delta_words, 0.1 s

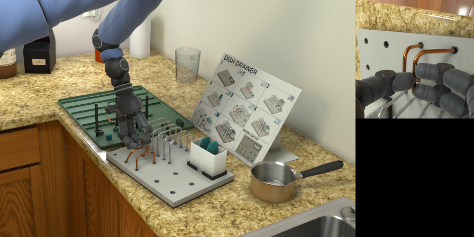R -83 757 1378, 33 85 -40, -55 52 65, 0, tips 0 -12 159, 15 9 160, -15 10 160. Base. Camera 839, 2 43 90, 100 -4 0

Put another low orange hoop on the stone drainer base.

R left 1 down 4 away 1 open 1t500503498i500498499m500499499
